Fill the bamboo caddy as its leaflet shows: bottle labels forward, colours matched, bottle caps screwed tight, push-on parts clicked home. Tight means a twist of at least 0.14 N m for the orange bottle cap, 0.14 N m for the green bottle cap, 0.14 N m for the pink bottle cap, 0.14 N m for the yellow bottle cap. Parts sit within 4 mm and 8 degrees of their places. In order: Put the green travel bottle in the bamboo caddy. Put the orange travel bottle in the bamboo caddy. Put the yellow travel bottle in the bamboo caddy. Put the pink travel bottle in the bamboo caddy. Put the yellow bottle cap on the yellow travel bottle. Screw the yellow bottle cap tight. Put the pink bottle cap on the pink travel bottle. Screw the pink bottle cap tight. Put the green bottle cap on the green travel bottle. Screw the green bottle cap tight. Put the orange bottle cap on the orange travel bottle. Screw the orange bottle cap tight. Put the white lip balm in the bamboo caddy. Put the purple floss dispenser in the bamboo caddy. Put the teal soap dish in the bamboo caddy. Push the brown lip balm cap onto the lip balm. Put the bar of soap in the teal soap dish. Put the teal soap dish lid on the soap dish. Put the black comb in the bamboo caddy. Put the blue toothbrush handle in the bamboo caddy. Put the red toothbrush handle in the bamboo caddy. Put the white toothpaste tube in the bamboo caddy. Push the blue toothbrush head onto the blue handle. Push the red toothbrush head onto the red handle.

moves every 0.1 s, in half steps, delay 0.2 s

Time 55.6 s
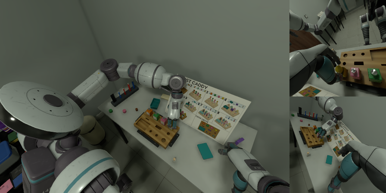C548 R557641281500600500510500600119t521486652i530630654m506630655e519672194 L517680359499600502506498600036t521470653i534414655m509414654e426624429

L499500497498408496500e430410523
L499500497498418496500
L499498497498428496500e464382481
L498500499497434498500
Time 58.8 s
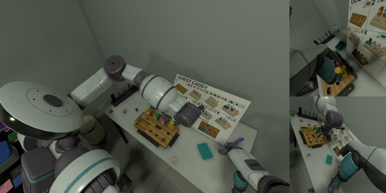C548 R557641281500600500510500600119t521486652i530630654m506630655e519672194 L517679359501600500561500420036t521470653i534414655m509414654e446604402

L500498500500466500500e495362391
L500494500500462500500e496382382
L502494501500474500500e498432420
hold
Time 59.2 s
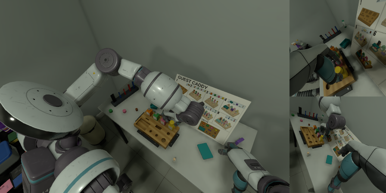C548 R556641280500600500510500600119t521486652i530630654m506630655e519672194 L517680358500600501578501437036t521470653i534414655m509414654e446579381

L499502504497498501500
hold
L500500500500500500500t500499500i500502500m500502500
L501504496t500495500i500505500m500505500
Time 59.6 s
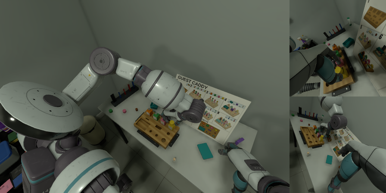C548 R556641281500600500510500600119t521486652i530630654m506630655e519672194 L517679359500600500581500441036t521470653i534414655m509414654e446576378

L499510497t500492500i500508500m500508500e503498492
L500512500t500490500i500510500m500505500
Lt500497500i500505500m500505500
L500504500t500501500i499500500m500501500
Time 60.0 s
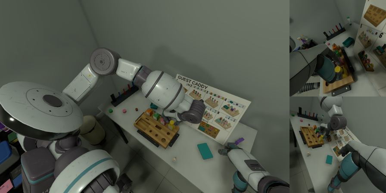C548 R556641281500600500510500600119t521486652i530630654m506630655e519672194 L517680359500600500581500441024t521465653i534420655m509420655e447576377

L500502500500502500500t501495498i499501499m500503498
L500504500500520500500t501488497i499504498m500505498e497510519
L500502500500542500500t501485496i499506498m500506498e492524548
L497502501500570500500e486548587
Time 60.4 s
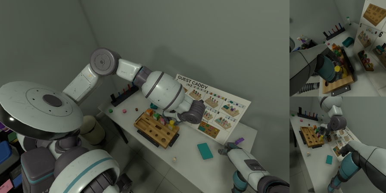C548 R557641281500600500510500600119t521486652i530630654m506630655e519672194 L517681359500600500578500437020t522463653i533423654m509422654e447577378

L499502502500590500500i499506499m499507498e480574614
L499502502500600500500e474598627
L500502500499602497500e470618624
L500504500499604497500e459620619
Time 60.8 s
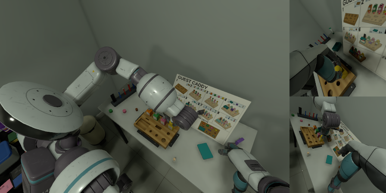C548 R556641281500600500510500600119t521486652i530630654m506630655e519672194 L517681358499600500539500408019t522462653i533423654m509422654e444585392

L499504502499604497500
L497502501501604498500
L497502501501604498500
L498504499498604499500e417510577
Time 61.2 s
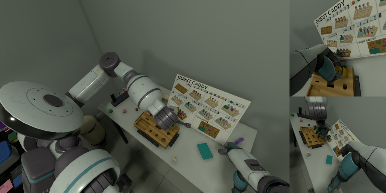C548 R557641281500600500510500600119t521486652i530630654m506630655e519672194 L517681359499600500468500405018t522462653i533424654m508422654e436605415

L499504502497602498500
L498502503497602498500e414528572
L498502503497602498500
L499502504497596498500t499487497e430536555
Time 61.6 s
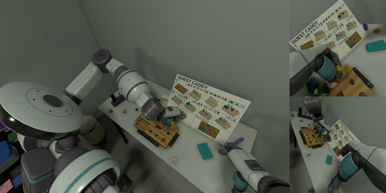C548 R556641281500600501510500600119t521486652i530630654m506630655e519672194 L517682358499600501409499458018t523462653i533424655m508422654e418608432

L499502504497586498500
L499502504498578499500
L501502503497574501500
L502502504497570501500
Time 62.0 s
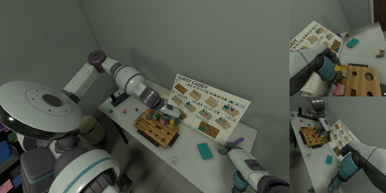C548 R556641281500600500510500600119t521486652i530630654m506630655e519672194 L516682358500600502402499519018t522462653i533424655m508422654e407614440

L502502504496570499500t498487496e499550509
L501502503497570501500
L502502501497570501500
L502502501499576502500
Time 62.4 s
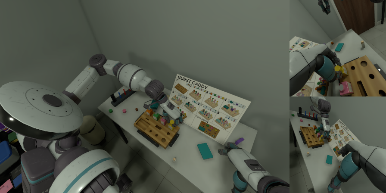C548 R556641281500600500510500600119t521486652i530630654m506630655e519672194 L517682359500600501423499564018t522462653i533424655m508422654e406623442

L503502502499582502500e550566475
L503502502499590502500
L503502499501596503500e576540450
L501504498502602501500
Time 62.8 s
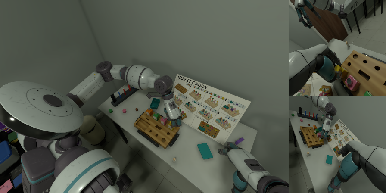C548 R556641281500600500510500600119t521486652i530630654m506630655e519672194 L517682359500600500462500592018t522462653i533424655m508422655e412634440

L501502498502604501500e589494432
L501502498501604503500e588478426
L504502498503604502500e585450422
L502502497503598502500e574430424
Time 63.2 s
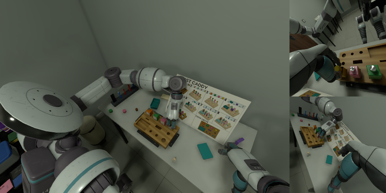C548 R556641281500600500510500600119t521486652i530630654m506630655e519672194 L517682359501600499540500592018t522462653i533424655m508422655e431638426

L503500499504580501500e555434438
L500500500503556502500
L500502500503530502500e519484474
hold
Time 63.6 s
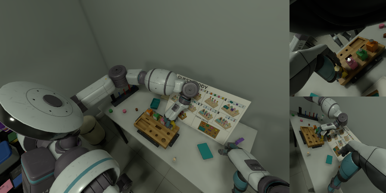C548 R556641280500600500510500600119t521486652i530630654m506630655e519672194 L517682358500600499583500556018t521462653i533424655m508422655e442628414

hold
L500500500
Lt499492498i500504499m500505498
L500498500t500498500i500501500m500501500
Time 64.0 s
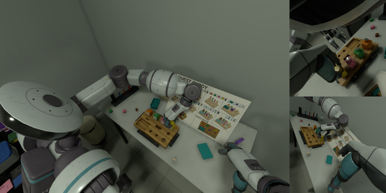C548 R556641281500600500510500600119t521486652i530630654m506630655e519672194 L517682358500600500585500552018t521462653i533424655m508422655e443627413

Lt500501500i500499500m500499500
hold
Lt500500499i500499500m500499500
Lt500501500i500499500m500499500
L500498500500494500500t500503500i499496500m500496500
L500492500500476500500t500507500i500491499m500492499
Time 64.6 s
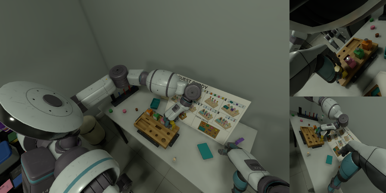C548 R556641281500600500510500600119t521486652i530630654m506630655e519672194 L517682358500600500585500552023t522464653i533422655m508420655e443627413

L500488500500452500500i500493500m500494500e472498532
L499492502500426500500t500503500m501497500e450498553
L499498502498406499500m501500500e433494568
L499500502498398499500
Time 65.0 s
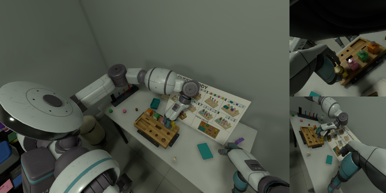C548 R557641281500600500510500600119t521486652i530630654m506630655e519672194 L517680358500600501565499576036t521470653i533414655m508413655e438626418

L499498502497396498500e412484574
L497500501497396498500
L499498502497398498500e412452557
L500498500497402498500
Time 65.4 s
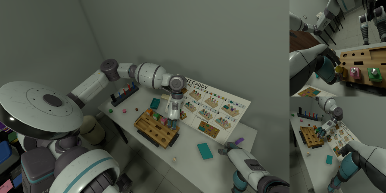C548 R556641281500600500510500600119t521486652i530630654m506630655e519672194 L517681359499600502499498600036t521470653i533414655m509413654e422622432

L498500499498406496500e428410525
L497500498496416495500e447398503
L498498499498428496500
L498500499497434498500e478374461
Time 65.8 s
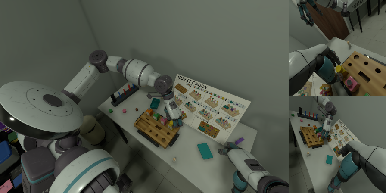C548 R556641281500600500510500600119t521486652i530630654m506630655e519672194 L517680359499600501438498578036t521470653i533414655m509413654e409605437

L499500497499442497500
L499500497501448498500
L499502497501452498500
L498500499500454500500e509398417
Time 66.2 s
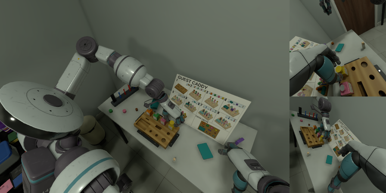C548 R556641281500600500510500600119t521486652i530630654m506630655e519672194 L517681358499600500411499546036t521470653i533414655m509413654e407579426

L497500501500452500500e505440448
L499502502501450498500e507488486
L502500501501448498500e508522513
L502500501501448498500e513544528
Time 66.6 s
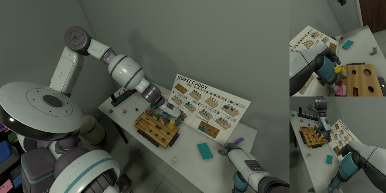C548 R556641280500600500510500600119t521486652i530630654m506630655e519672194 L517680358499600500401499513036t521470653i533414655m509413654e408567416

L500500500502438501500e527562528
L501500498502422501500
L501502498502410501500e559514465
L502500497503408499500e569524462
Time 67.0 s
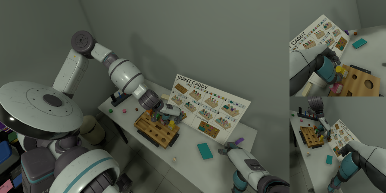C548 R556641281500600500510500600119t521486652i530630654m506630655e519672194 L517681359499600499405499469036t521470653i533414655m509413654e413576419

L502500497504406501500e579572483
L502500501503404502500e584614496
L501502503502402504500e584626493
L499504502502400504500e579598471
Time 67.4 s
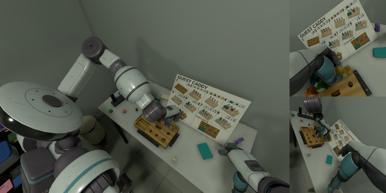C548 R556641280500600500510500600119t521486652i530630654m506630655e519672194 L517680358501600499445500417036t521470653i533414655m509413654e427588416

L499502497502398504500
L501500496502398504500
L499500497502404504500e553534449
L500500500502432504500
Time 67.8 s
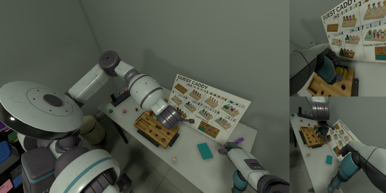C548 R557641281500600500510500600119t521486652i530630654m506630655e519672194 L517680359501600499504499400036t521470653i533414655m509413654e438602412

L499502502501462503500
L498500499501478503500e512504486
L498500499499480502500e509496487
L501500498499480502500
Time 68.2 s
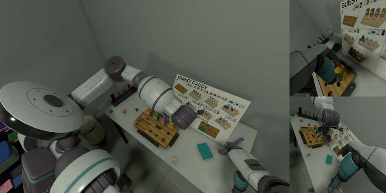C548 R557641281500600500510500600119t521486652i530630654m506630655e519672194 L517680359500600500547500412036t521470653i533414655m509413654e445607404

L502500501500480500500e504492491
L500500500500480500500e504484486
L500498500500480500500e503478485
L498502496499482502500e503446466
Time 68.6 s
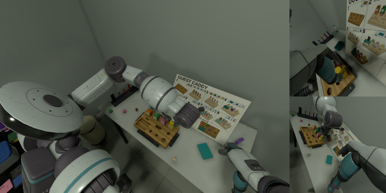C548 R557641281500600500510500600119t521486652i530630654m506630655e519672194 L517680359501600500559500419036t521470653i533414655m509413654e446605402

L499500497499482502500e498392434
L500498500499472502500e497364400
L500496500500460500500e497370378
L502496501500468500500e498416405
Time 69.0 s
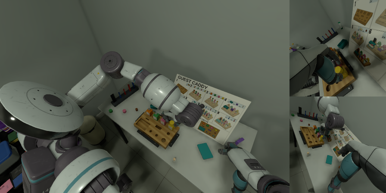C548 R556641281500600500510500600119t521486652i530630654m506630655e519672194 L517680358500600500571500429036t521470653i533414655m509413654e446587390

L502496501500484500500
hold
hold
L501506503i500501500
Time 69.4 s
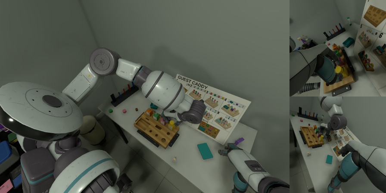C548 R556641280500600500510500600119t521486652i530630654m506630655e519672194 L517680358500600500581500441036t521470653i533414655m509413654e446576377

L500510500t500496500i500505500m500504500
L501510498t500493500i500508500m500507500e502500494
L500508500t500490500i500506500m500510500
Lt500492500i500506500m500505500
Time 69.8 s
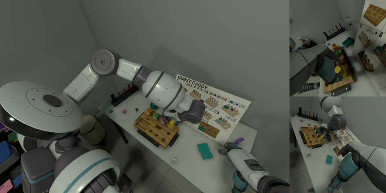C548 R556641281500600500510500600119t521486652i530630654m506630655e519672194 L517681359500600500581500441028t522467653i533419655m509417654e447577377

L500500500500502500500t500502500i500505500
L500500500500520500500t500495498i500504498m500503498e496508521
L498502499500542500500t501487496i499506498m499507497e491522549
L497502501500570500500t501484496e486548587
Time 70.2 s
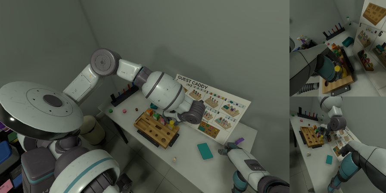C548 R556641281500600500510500600119t521486652i530630654m506630655e519672194 L517681359500600500578500437021t522464653i533424655m509422654e447577378

L499502502500590500500t501484495i499506498m499506497e479572611
L500502500501600498500t501483495i499508497m500508497e475600625
L500502500499602497500t501483495i499509497e468614625
L500502500499602497500e456616620
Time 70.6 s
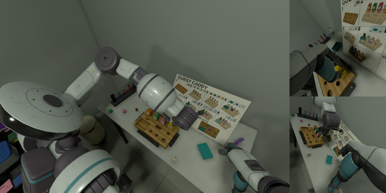C548 R556641281500600500510500600119t521486652i530630654m506630655e519672194 L517682359499600500530501405018t522461652i534423654m508422654e443591398

L499502502499602497500e448576597
L498502499501604498500
L498500499501604498500e424500574
L496504499498604499500e417504574
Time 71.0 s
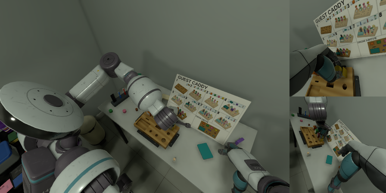C548 R557641281500600500510500600119t521486652i530630654m506630655e519672194 L517682359499600501460500409017t522461652i534424654m509422654e433606418

L498502503498604499500
L498500503498604499500e415526571
L498500503497602498500e416530565
L499500502496594499500
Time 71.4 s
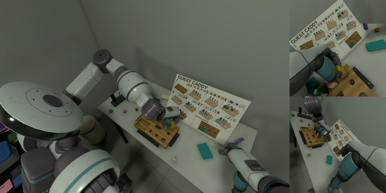C548 R556641281500600500510500600119t521486652i530630654m506630655e519672194 L517683358499600502409500459017t523461652i534424654m509422654e418608432

L499500502496586499500e448532538
L501500503496578499500
L501500503497572498500
L501502503497570501500
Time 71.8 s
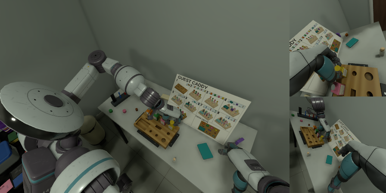C548 R557641281500600500510500600119t521486652i530630654m506630655e519672194 L517683358499600502401499513018t523461652i534424654m509422654e409612439

L502500501497570501500t499483495
L502502501497570501500
L502502501497570501500e522562496
L502500501499574502500
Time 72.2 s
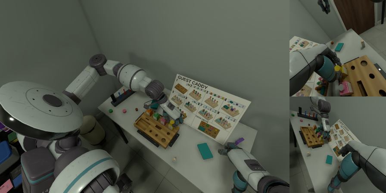C548 R556641281500600500510500600119t521486652i530630654m506630655e519672194 L517683358500600501419499559017t522461652i534424654m509422654e406620442

L502500501499582502500
L502502501501590503500e566556462
L503502499501596503500
L501500498502600501500e586524439
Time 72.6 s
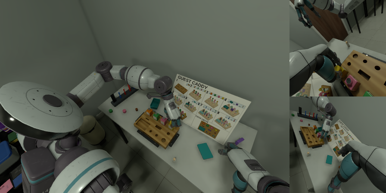C548 R556641281500600500510500600119t521486652i530630654m506630655e519672194 L517683359501600500469500595017t522461652i534424654m509422654e415637438

L501500498501604503500e589498432
L501500498503604502500e590476425
L502500497503604502500e585452422
L502500497503598502500e574440424
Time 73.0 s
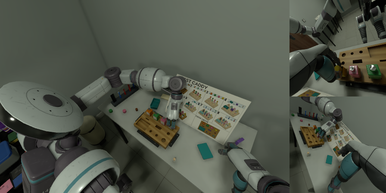C548 R556641281500600500510500600119t521486652i530630654m506630655e519672194 L517683359501600499540500592017t523461653i534424654m509423654e431639426

L501498498503580502500e556432437
L500498500503556502500
L499498502503530502500t494484494e519474474
hold
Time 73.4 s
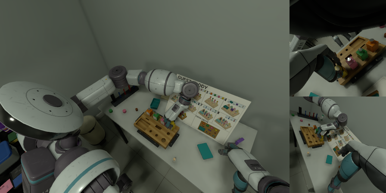C548 R557641280500600500510500600119t521486652i530630654m506630655e519672194 L517683358500600499580500560016t526461653i534424654m508424654e440630416

hold
Lt492484495
Lt494489497i499506498m500504498
Lt499498500i500501500m500501500
L499496502t500501500i500499500m500499500
hold
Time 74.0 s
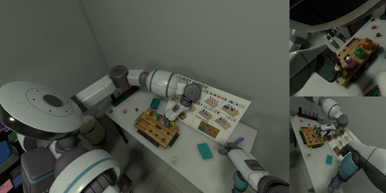C548 R557641281500600500510500600119t521486652i530630654m506630655e519672194 L517683358500600500584500554017t527461653i534423654m508424653e443627413

Li500499500m500499500
Lt499500500i500499500m500499500
Lt499503500i500496500m500496500
L501498498t497509500i500492500m501491500
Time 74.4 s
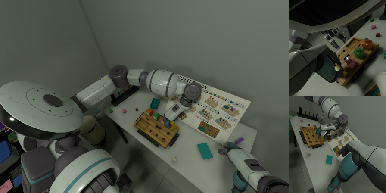C548 R556641281500600500510500600119t521486652i530630654m506630655e519672194 L517682359500600500585500553021t527463653i534422655m508422654e443627413

L500494500t496513500i500489500m501487500
L499486502t496511500i500490500m501489500
L492476504500496500500t497506500
L475466512500484500500
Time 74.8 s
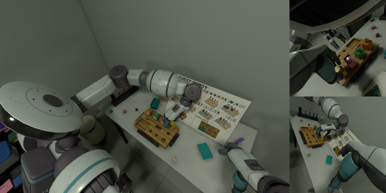C548 R556641281500600500510500600119t521486652i530630654m506630655e519672194 L517682359500600500585500553041t524473653i534412655m509411654e443626413

L449466526500468500500e439478563
L418476544500450500500e400486597
L397488557498438499500e366492615
L387496562497430501500e340498617
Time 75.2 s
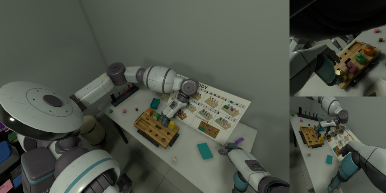C548 R557641280500600501510500600119t521486652i530630654m506630655e519672194 L510675362500600501576499565049t522477653i534408655m509407654e432623424

L385498561497428501500e329496605
L385502558496428502500e319498591
L385502558494430501500e313498575
L386502559496430499500e307500559
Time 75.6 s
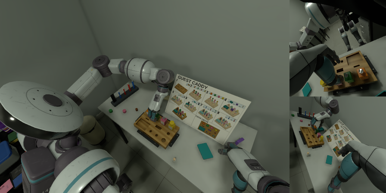C548 R556641281500600501510499600119t521486652i530630654m506630655e519672194 L491674373500600502542498591049t522477653i534408655m509407654e407621441

L386506559497430501500e304498543
L389520558497430501500e306502525
L390538557497432501500e306514510
L394554555497436501500e310522496
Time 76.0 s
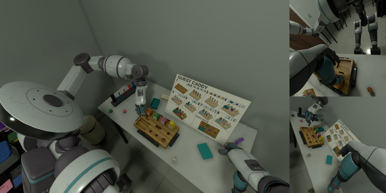C548 R556641281500600501510499600119t521486652i530630654m506630655e519672194 L468675384500600501494499600049t522477653i534408655m509407654e369620454

L397564554497438501500e320526482
L404564551500440500500e335526470
L410562546500444500500e348530461
L432546534500458500500e386526465
